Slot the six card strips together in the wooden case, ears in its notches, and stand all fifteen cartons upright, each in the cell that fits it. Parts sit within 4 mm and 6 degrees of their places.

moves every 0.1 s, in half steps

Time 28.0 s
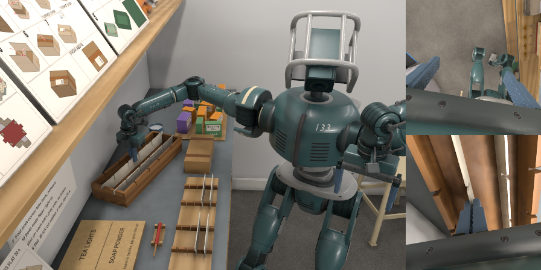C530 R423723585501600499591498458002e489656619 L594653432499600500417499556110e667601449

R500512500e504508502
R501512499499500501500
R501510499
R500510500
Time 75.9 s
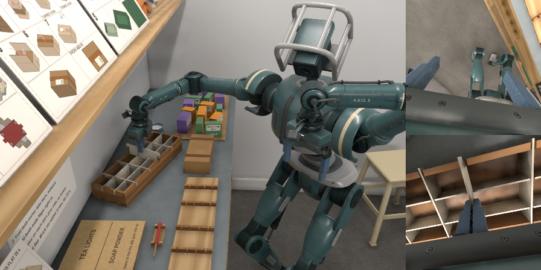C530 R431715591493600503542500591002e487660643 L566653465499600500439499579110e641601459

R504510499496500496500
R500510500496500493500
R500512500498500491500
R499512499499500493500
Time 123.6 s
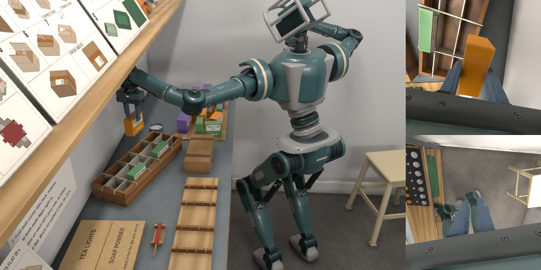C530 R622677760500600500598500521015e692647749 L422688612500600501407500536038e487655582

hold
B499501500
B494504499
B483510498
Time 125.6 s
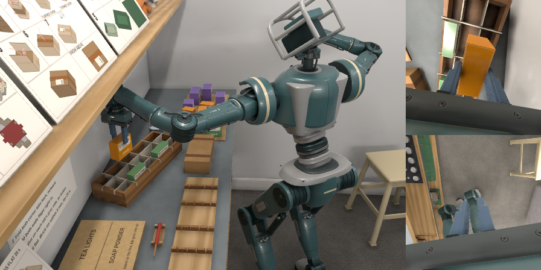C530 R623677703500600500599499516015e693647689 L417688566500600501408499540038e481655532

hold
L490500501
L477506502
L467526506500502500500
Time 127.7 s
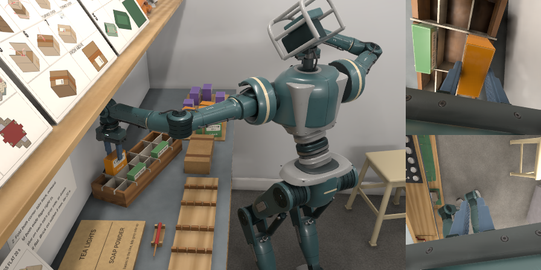C530 R623677703500600500599499516015e693647689 L409707567500600501409500542038e478654536

hold
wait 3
L500508500
L500518500
L500530500
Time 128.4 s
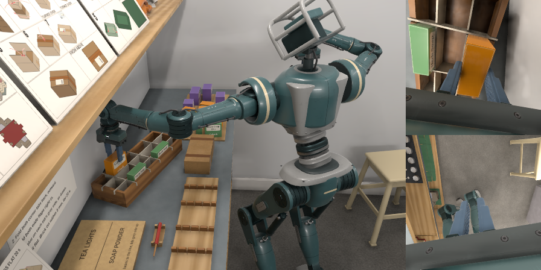C530 R623677703500600500599500516015e693647689 L409709567500600501409500542038e478654536

L501536501
L500534500
L500528500
L501520499
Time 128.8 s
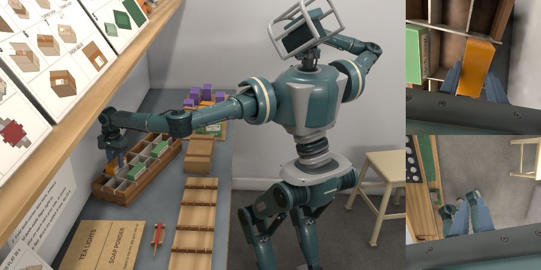C530 R623677703500600500599500516015e693647689 L409716567500600501409500542038e477654537

L500512500
hold
L501500501500500500510
L501500501500500500507
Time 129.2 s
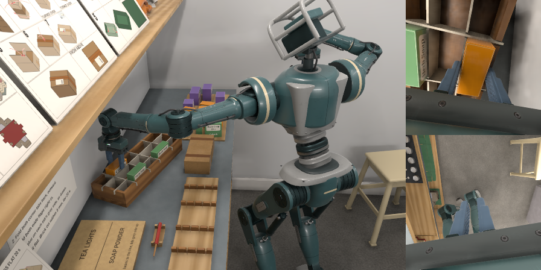C530 R623677703500600500599500516015e693647689 L409717567500600501409500542047e477654537

L500500500
hold
L500498500
L500486500
L503472503
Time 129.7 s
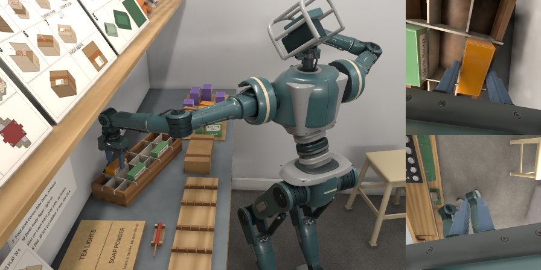C530 R623677703500600500599499516015e693647689 L409716567500600501409500542045e477654537

L512458519500506500500e502504493
L527452541500512500500e502504493
L546468571500520500500e502502496
L561490593499528499503e498500504
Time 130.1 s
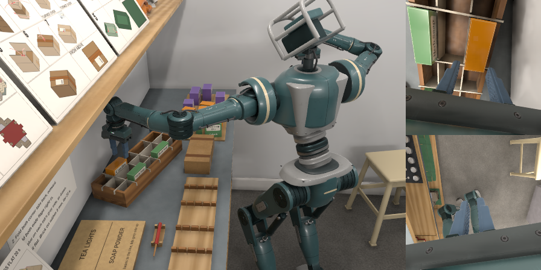C530 R623677703500600500599500516015e693647689 L415708576500600501413499549045e478655535

L568500606499532499500e491500514
L569502608500532500500e486500521
L570502609500532500500
L569500608501532499500
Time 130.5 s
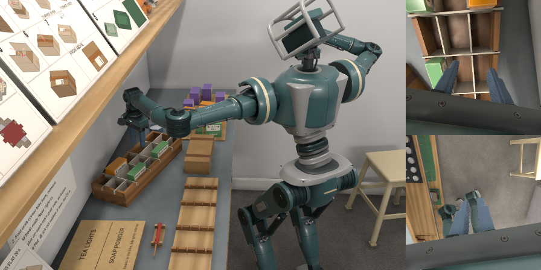C530 R623677703500600500599499516015e693647689 L429708598500600500427500568048e476655540

L569500608501532499500
L569500608500532500500
L569500608500532500503
L569500608501532499500
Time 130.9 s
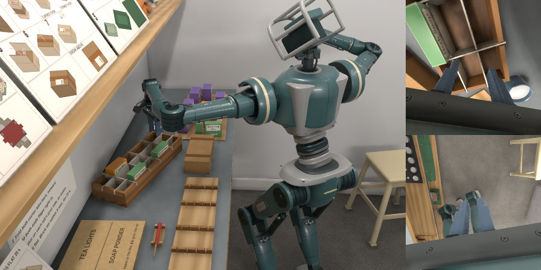C530 R623677703500600500599499516015e693647689 L444708622499600500445500584051e470655552

L569502608501532499500e475498580
L569502608500532500500e478496588
L569500608500532500500e483496594
L568500606501532499500e490498599
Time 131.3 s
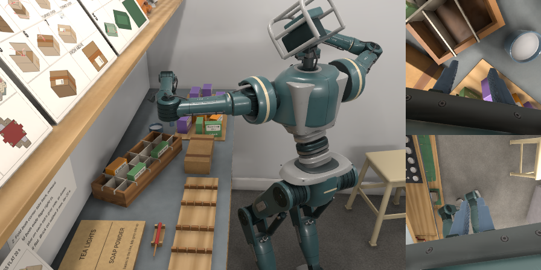C530 R623677703501600500599499516015e693647689 L459708645500600500467500594051e466654570

L569500608501532499500e497498603
L569500608500532500503e504500608
L569500608500532500500e512500611
L568500606500532500500e524500609
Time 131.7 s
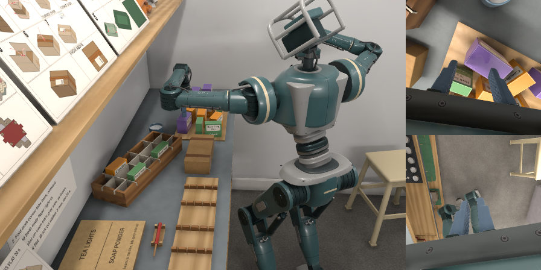C530 R623677703501600500599499516015e693647689 L473708668500600499490501599054e467654594

L568500606501532499500e531500610
L569500608501532499500e542500608
L569500608501532501500e553500608
L566500605501532501503e561500602
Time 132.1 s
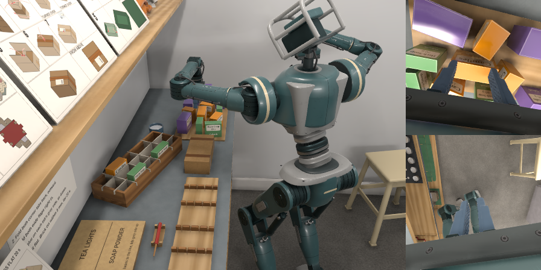C530 R623677703501600500599499516015e693647689 L488708691500600499514501599054e476654617

L560500595501528501500e564500590
L552502580501524499500e565498579
L536506557501516499500
L520508533501510501500
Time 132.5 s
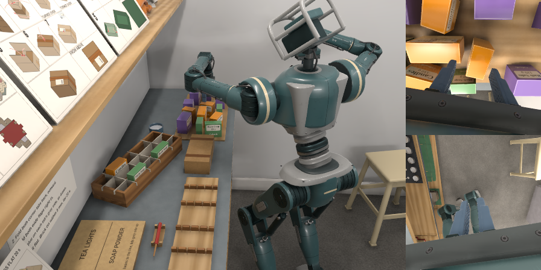C530 R623677703500600500599499516015e693647689 L499709708501600499531501595057e489654634

L508506514
hold
hold
hold
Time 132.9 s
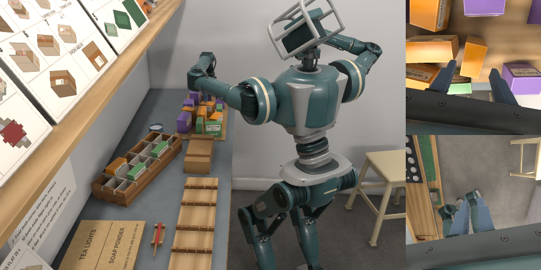C530 R623677703500600500599500516015e693647689 L500709710500600500533500594057e491654636

L497514500501500499494
L496528498
L497540497501498499500
L500542500
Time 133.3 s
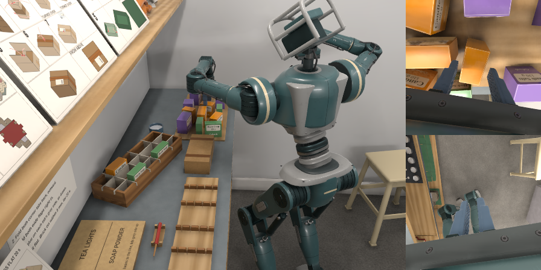C530 R623677703500600500599500516015e693647689 L500715710500600501532499595051e490657635

L500536500
L500534500
hold
L499534499501500499478
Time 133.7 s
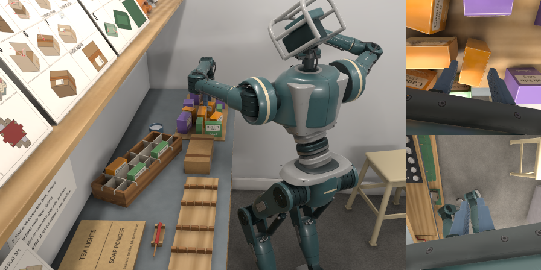C530 R624677703500600501599500516015e693647689 L500716710500600499532501595051e491658636

L497532500501500499500
hold
hold
L497530500
L497518500
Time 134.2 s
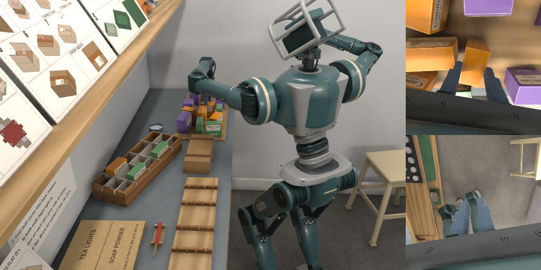C530 R624677703500600501599500516015e693647689 L500716710500600499532501595038e491658636

L497502500
L497468500
L499430499
L493402490501496501500
